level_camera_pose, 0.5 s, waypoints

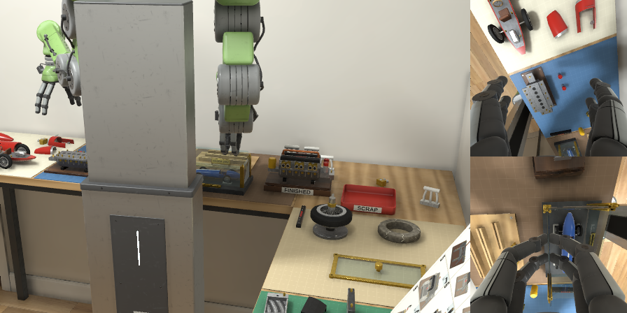R -11 633 1832, 0 100 -2, -25 -2 -97, 0, tips 18 -6 145, 18 6 146, -18 6 146, -18 -6 146. L -620 525 1999, 0 100 0, 59 0 81, 126, tips 18 74 147, 18 -74 147, -18 -74 147, -18 74 147. Base. Camera 733, 0 34 94, 100 0 0
R497658708500600498475498403000t500500500i500500500m500500500r500500500 L345631750500600500559500581126t500500500i500500500m500500500r500500500 B500500500

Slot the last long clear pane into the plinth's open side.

R497663708500600498475498403001t500498500i500502500m500502500r500498501 L345631750500600499559500581126
